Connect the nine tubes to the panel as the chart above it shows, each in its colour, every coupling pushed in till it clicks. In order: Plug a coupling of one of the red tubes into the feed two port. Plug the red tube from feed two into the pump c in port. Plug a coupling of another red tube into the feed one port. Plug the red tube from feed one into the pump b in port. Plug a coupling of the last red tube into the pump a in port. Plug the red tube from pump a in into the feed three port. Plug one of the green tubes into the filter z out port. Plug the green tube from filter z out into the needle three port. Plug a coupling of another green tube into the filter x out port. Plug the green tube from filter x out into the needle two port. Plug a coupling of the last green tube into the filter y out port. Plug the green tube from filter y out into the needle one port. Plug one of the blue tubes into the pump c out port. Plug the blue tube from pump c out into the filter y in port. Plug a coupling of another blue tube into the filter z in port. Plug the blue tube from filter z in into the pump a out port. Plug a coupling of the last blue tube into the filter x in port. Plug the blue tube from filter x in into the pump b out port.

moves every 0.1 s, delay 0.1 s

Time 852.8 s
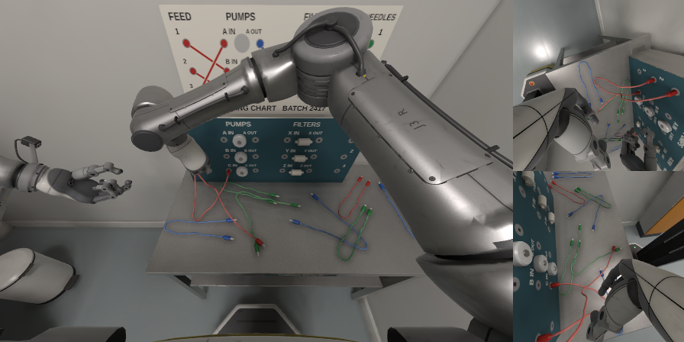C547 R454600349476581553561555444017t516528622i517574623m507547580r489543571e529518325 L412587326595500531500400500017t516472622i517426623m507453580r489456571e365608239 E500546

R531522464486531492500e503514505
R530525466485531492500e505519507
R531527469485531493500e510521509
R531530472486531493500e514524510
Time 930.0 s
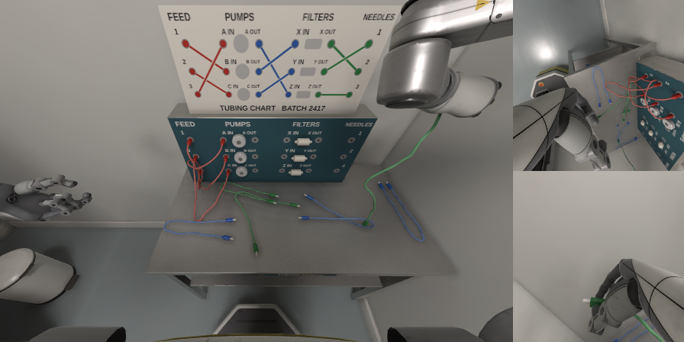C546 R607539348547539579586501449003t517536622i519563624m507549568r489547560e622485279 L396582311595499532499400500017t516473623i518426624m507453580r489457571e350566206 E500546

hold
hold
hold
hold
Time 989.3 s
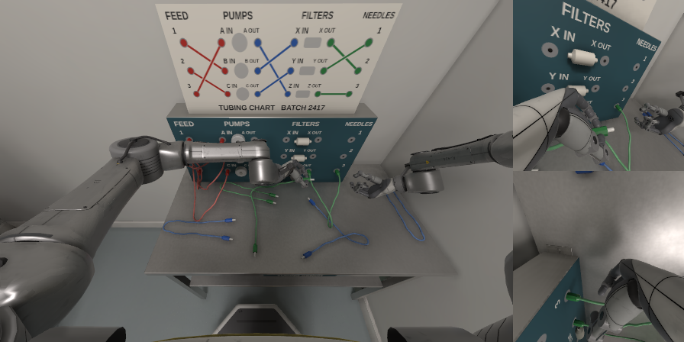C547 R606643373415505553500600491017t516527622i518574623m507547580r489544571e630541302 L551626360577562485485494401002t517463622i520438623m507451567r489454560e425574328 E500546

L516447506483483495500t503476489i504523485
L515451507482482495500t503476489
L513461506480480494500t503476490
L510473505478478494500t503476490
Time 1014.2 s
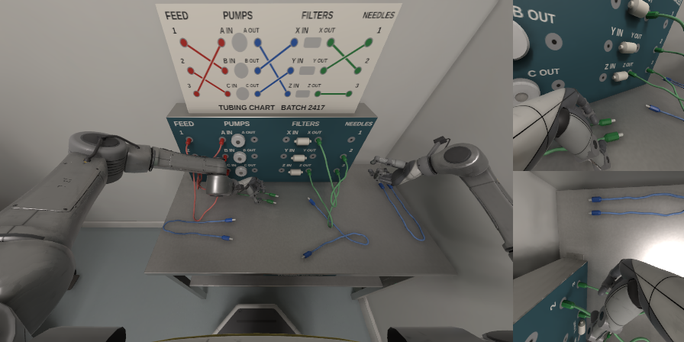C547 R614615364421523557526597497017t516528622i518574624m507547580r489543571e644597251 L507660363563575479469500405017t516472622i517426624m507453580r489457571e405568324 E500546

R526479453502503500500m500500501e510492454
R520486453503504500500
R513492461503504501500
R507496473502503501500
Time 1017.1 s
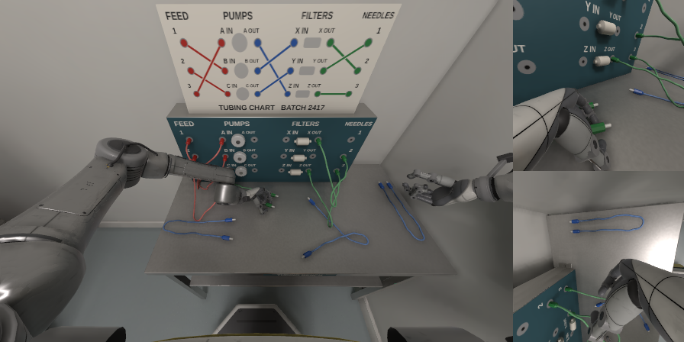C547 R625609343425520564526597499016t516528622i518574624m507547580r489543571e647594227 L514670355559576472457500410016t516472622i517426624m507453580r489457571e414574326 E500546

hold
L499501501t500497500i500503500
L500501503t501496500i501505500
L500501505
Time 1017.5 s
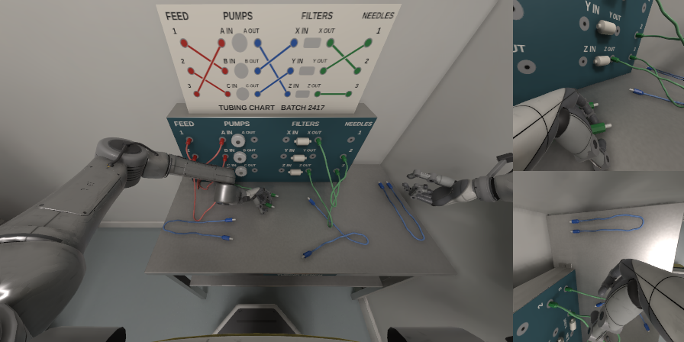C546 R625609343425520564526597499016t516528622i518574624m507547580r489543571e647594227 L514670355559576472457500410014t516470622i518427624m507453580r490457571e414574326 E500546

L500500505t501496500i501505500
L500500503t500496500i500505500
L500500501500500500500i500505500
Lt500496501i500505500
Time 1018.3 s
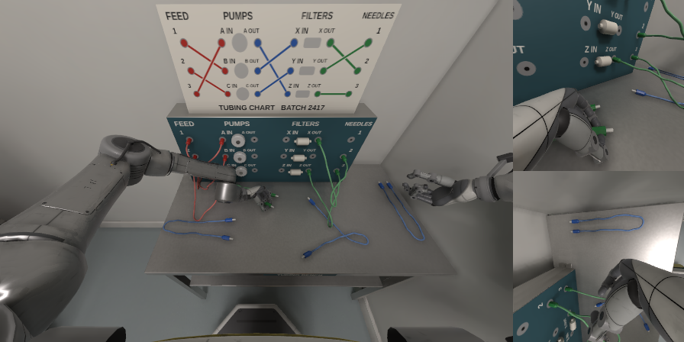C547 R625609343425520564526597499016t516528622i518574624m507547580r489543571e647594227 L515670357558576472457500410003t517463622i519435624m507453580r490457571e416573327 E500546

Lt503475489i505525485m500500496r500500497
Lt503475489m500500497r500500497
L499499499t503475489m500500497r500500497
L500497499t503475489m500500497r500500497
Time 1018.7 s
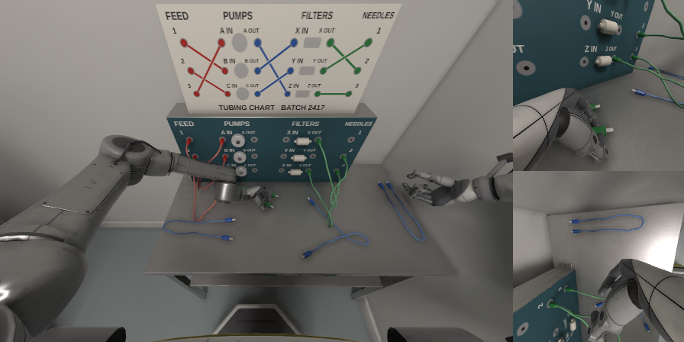C547 R625609343425520564526597499016t516528622i518574624m507547580r489543571e647594227 L515670357559576472457500410001t518462622i519437623m507453575r490456567e416573327 E500546

L502493499t502477490i504522487m500500497r500499497
L510487500t501483494i503517491m500500497r500499497
L520483500t501489496i502512494m500500497r500499497
L530481500t501489496i500512494m500500497r500499497
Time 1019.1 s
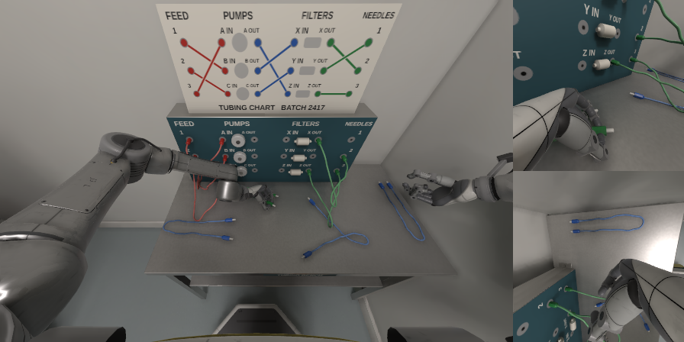C547 R625608343425520564526597499016t516528622i518574624m507547580r489543571e647594227 L518667357559576472457500410001t518462622i522437624m507453571r490455563e417571327 E500546

L536479499499499499500t501489496m500499497
L535473496498496498500t501488496r499499499
L531466490496493497500t501486495i502513494m500499499
L525458485493491495500t501484494i503515492r500499500e491506497
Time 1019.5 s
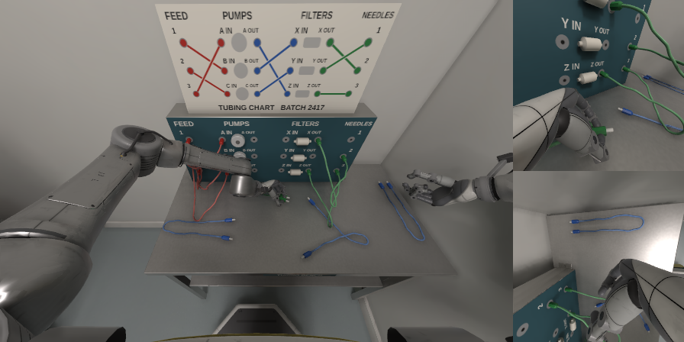C547 R625609343425520564526597499016t516528622i518574624m507547580r489543571e647594227 L532657356561574472460498408002t517463622i519437623m507452568r489454560e424568330 E500546

L519452481491489494500t502481493i504518491e484511494
L510447478489489493500t502479492i504520489e479505494
L502443478487490493500t502477490i505522487
L495441477485491494500t502475489i505524485
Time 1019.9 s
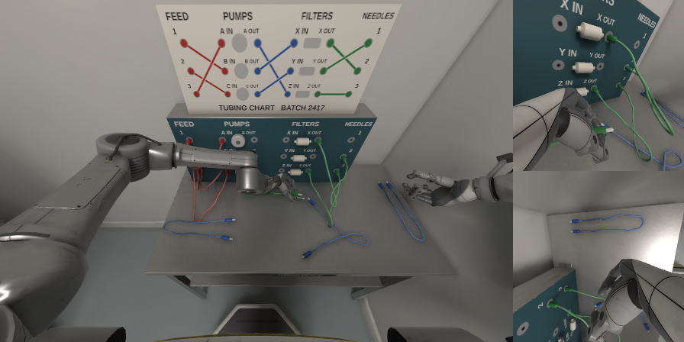C547 R625609343425520563526597499016t516528622i518574624m507547580r489543571e647594227 L539637349571565473474488404002t518463622i519437623m507452568r489453560e418571328 E500546

L490440476484492494500t502475489
L487440475484493494500t502475489
L485439475483493493500t502475489e479469496
L483441477483492492500t502475489
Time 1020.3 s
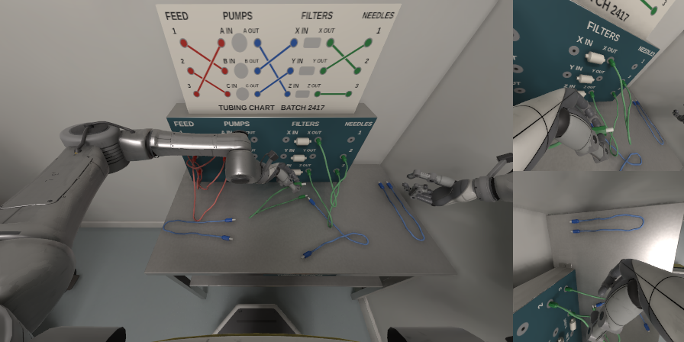C547 R625608343425520563526597499016t516528622i518574624m507547580r489543571e647594227 L535608338581550469486466407001t518462622i519437624m507452568r489453560e406559326 E500546

L481442479483491492500t501475489
L478443480482491491500t501476489
L477445480482490491500t501476489
L476446481482490490500t501476489e473478484
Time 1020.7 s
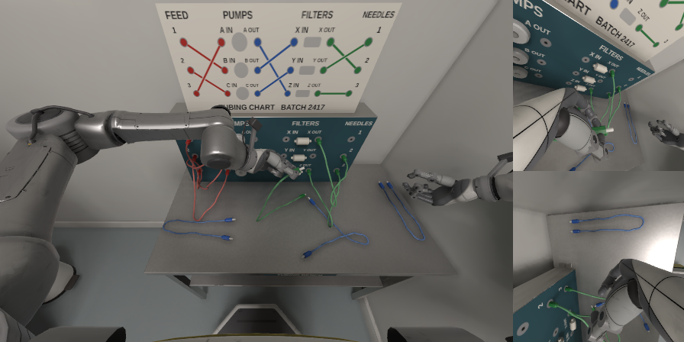C547 R625608343425520563526597499016t516528622i518574624m507547580r489543571e647594227 L527583330590532472494445417001t518462622i519437623m507452568r489453560e394550320 E500546

L477447482482490490500t501476489
L479449484482491489500t501476489
L481453486482491488500t501476489
L483457490482491487500t501476489
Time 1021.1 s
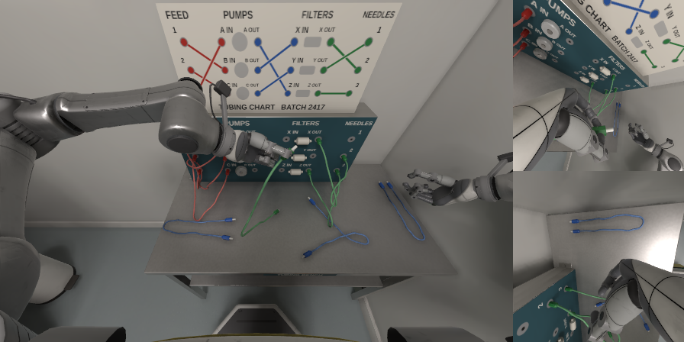C547 R625608343425520564526597499016t516528622i518574624m507547580r489543571e647594227 L519564325597515479496429430001t518462621i519437623m507452568r489453560e386543315 E500546

L485461492482491487500t501476489
L487464494483492487500t500476489e484493486
L488467494484493487500t500476489e487494487
L491475495488494490500t500476489e490497491
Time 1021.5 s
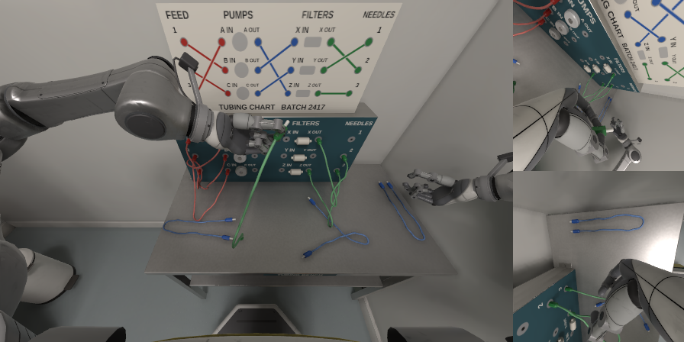C547 R625608343425520563526597499016t516528622i518574624m507547580r489543571e647594227 L514547323599493491490415449001t518462621i519437623m507452568r489453560e378539308 E500546

L494484496492496494500t500476489
L497492498t500478491i504523486
L498496499499500498500t499483494i503518490m500499499r500500499
Lt501488496i502512494r500499499
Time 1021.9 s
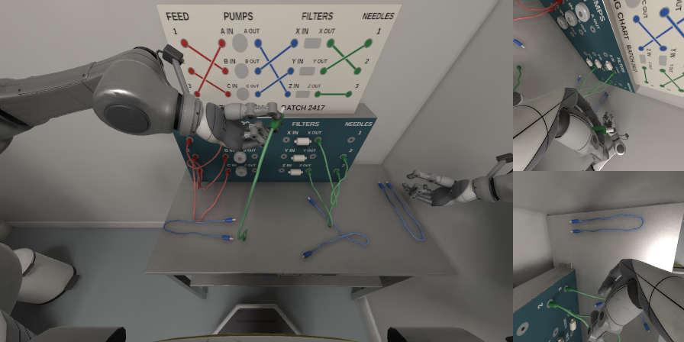C546 R625609343425520564526597499016t516528622i518574624m507547580r489543571e647594227 L512541322599485498486411457002t518462622i519437624m507452568r489453560e375538305 E500546

Lt501489496
Lt501488496
Lt501488496i501512494r500501501
hold
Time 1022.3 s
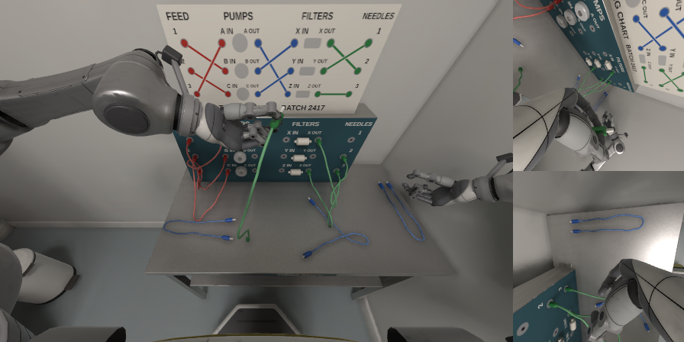C547 R625609343425520564526597499016t516528622i518574624m507547580r489543571e647594227 L512541322599484497485411457003t517463622i520437624m507451567r489452559e375539305 E500546

hold
hold
hold
hold
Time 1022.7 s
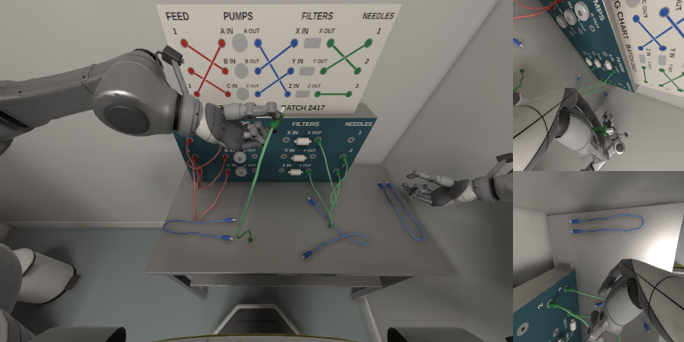C547 R625609343425520564526597499016t516528622i518574624m507547580r489543571e647594227 L512541322599484497485411457003t517463622i519437624m507451567r489453560e375539305 E500546

hold
hold
hold
hold
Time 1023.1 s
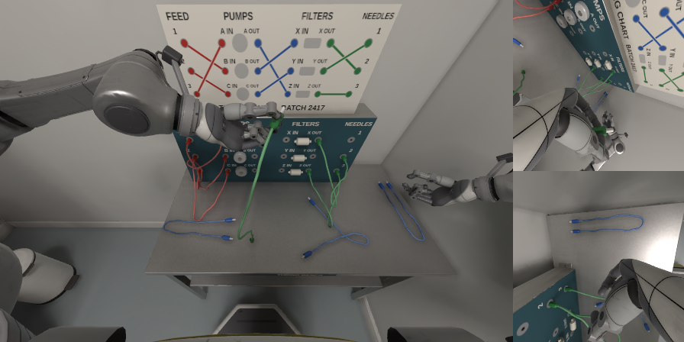C547 R625609343425520564526597499016t516528622i518574624m507547580r489543571e647594227 L512541322599484497485411457003t517463622i519437624m507451567r489453560e375539305 E500546

hold
hold
hold
hold
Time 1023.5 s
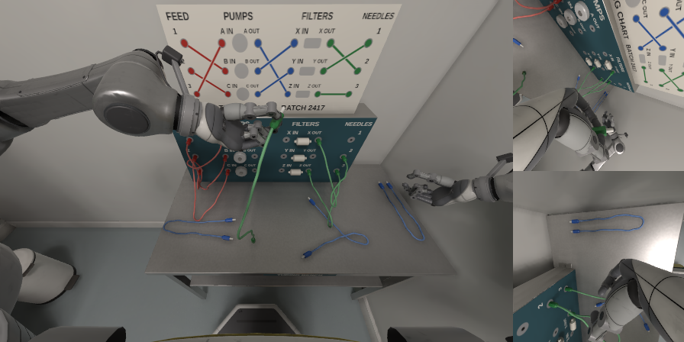C547 R625609343425520564526597499016t516528622i518574624m507547580r489543571e647594227 L512541322599484497485411457003t517463622i519437624m507451567r489453560e375539305 E500546

hold
hold
hold
hold
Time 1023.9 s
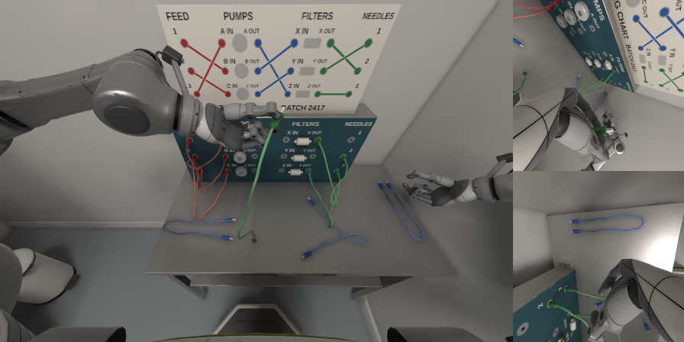C547 R625609343425520564526597499016t516528622i518574624m507547580r489543571e647594227 L512541322599484497485411457003t517463622i519437624m507451567r489453560e375539305 E500546

hold
hold
hold
hold
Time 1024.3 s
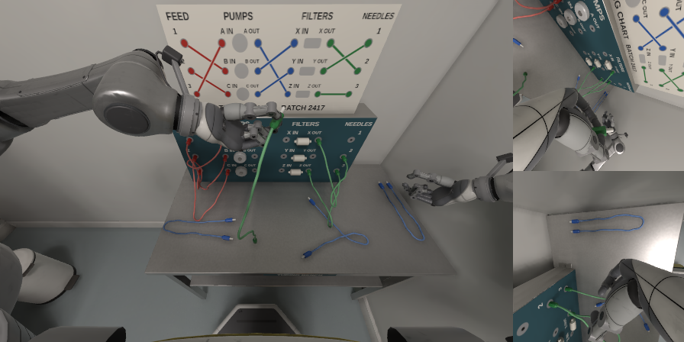C547 R625609343425520564526597499016t516528622i518574624m507547580r489543571e647594227 L512541322599484497485411457003t517463622i519437624m507451567r489453560e375539305 E500546

hold
hold
hold
hold
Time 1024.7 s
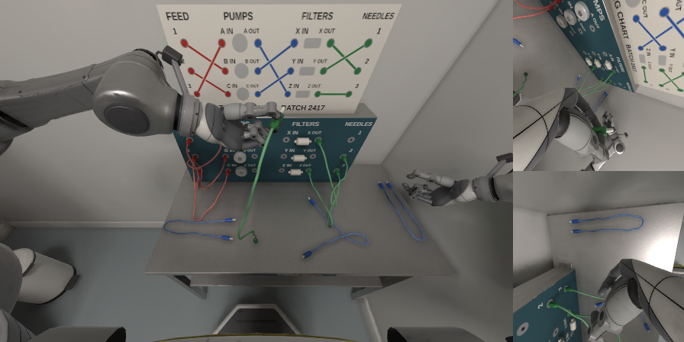C547 R625609343425520564526597499016t516528622i518574624m507547580r489543571e647594227 L512541322599484497485411457003t517463622i519437624m507451567r489453560e375539305 E500546

hold
hold
hold
hold
hold
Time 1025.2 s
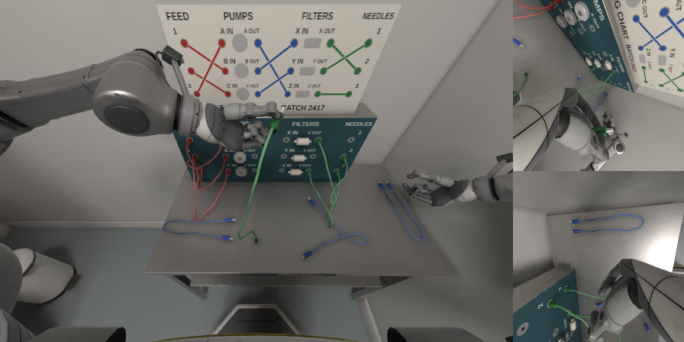C547 R625609343425520564526597499016t516528622i518574624m507547580r489543571e647594227 L512541322599484497485411457003t517463622i519437624m507451567r489453560e375539305 E500546

hold
hold
hold
hold
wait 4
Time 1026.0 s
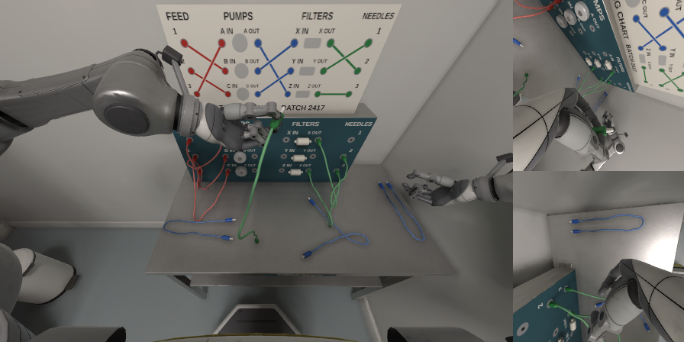C547 R625609343425520564526597499016t516528622i518574624m507547580r489543571e647594227 L512541322599484497485411457003t517463622i519437624m507451567r489453560e375539305 E500546

hold
hold
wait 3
L506501501499497500500
L514504503498494500500
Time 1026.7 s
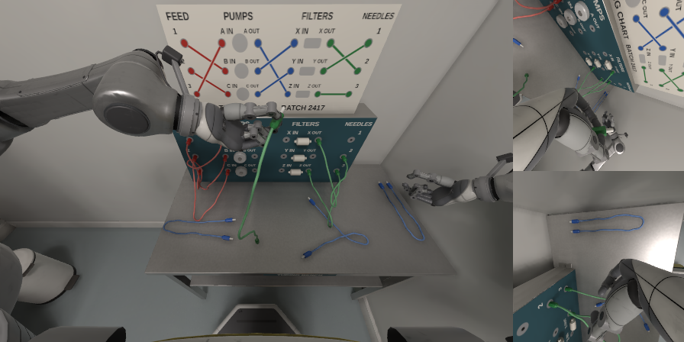C547 R625609343425520564526597499016t516528622i518574624m507547580r489543571e647594227 L512541322599484497485411457003t517463622i519437624m507451567r489453560e375539305 E500546

L527509507496490500500t501487495i502513493m500501501
L537512511494485500500t501484494i503516492
L544513514492482499500t502482493i504518490
L545513515492481499500t502479492i504520489
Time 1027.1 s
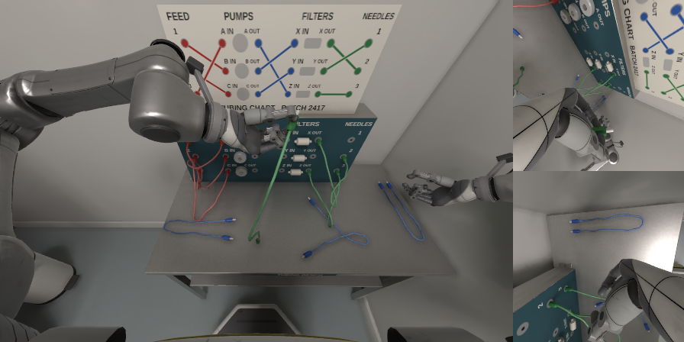C546 R625609343426520564526597499016t516528622i518574624m507547580r489543571e648594227 L522545326598484511490409460002t517463622i519437624m507452567r489453560e388537316 E500546

L541518517492481499500t503477490i505522487
L536524519492481500500t503475489i505524485e565513524
L530531523493482500500t503475489
L526536526493483500500t502475489
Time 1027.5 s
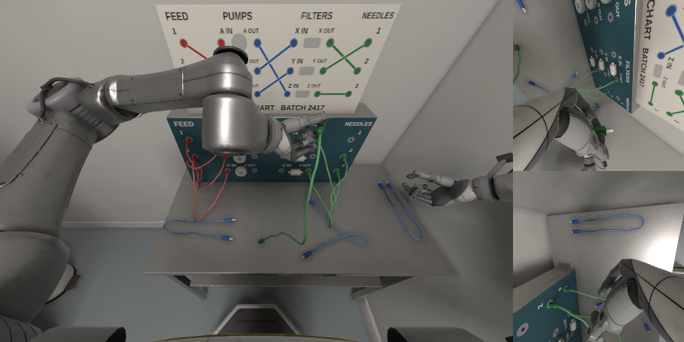C547 R625609343426520564526597499016t516528622i518574624m507547580r489543571e647594227 L539553335592485537497405469002t518462622i519437623m507452568r489453560e414542329 E500546

L523539528492483500500t503475489
L521541527492484500500t503475489
L515544524493487501500t503475489e528527502
L507548520494490503500t503475489e520526499
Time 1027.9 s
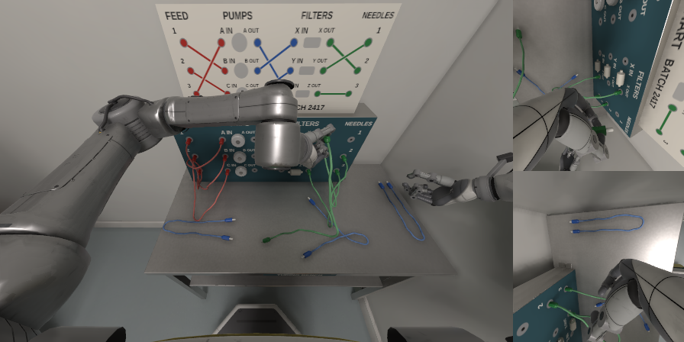C547 R625609343426520564526597499016t516528622i518574624m507547580r489543571e647594227 L550569348581490558502402479001t518462622i519437624m507452568r489453560e431553333 E500546

L499551517494493504500t503475489e509524498
L494553514494495505500t503475489
L493552514495496505500t503475489
L495551514495496505500t503475489
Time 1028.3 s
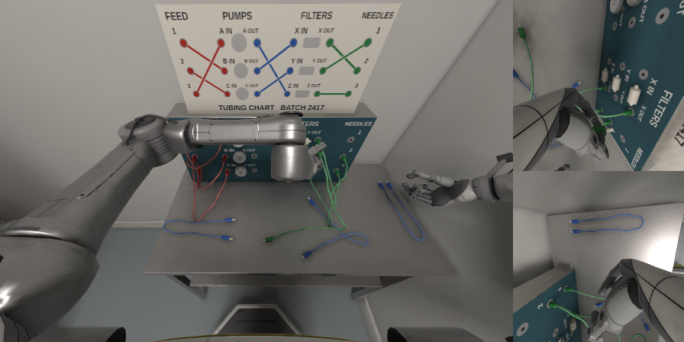C547 R625609343426520564526597499016t516528622i518574624m507547580r489543571e647594227 L551591356574499567509401488001t518462622i519437624m507452568r489453560e436563332 E500546

L501549514494498503500t503475489
L506545515494500502500t503475489
L511541517495502501500t503475489e511516496
L514537519496503500500t503475489
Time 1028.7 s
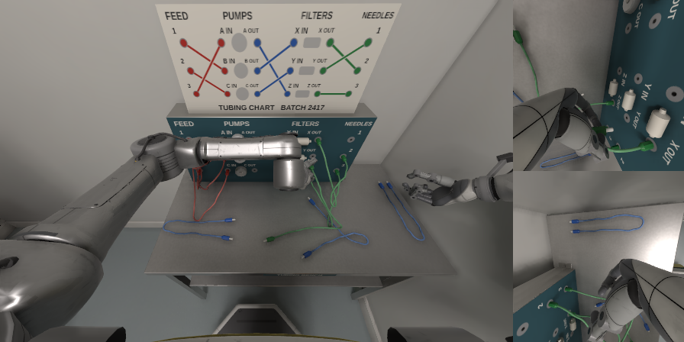C547 R625609343426520564526597499016t516528622i518574624m507547580r489543571e647594227 L551612363572507569514401496001t518462622i519437624m507452568r489453560e438574330 E500546

L517528523497505500500t503475489
L519520526498506500500t503475489
L518510528499505500500t503475489
L515504527499503500500t503475489
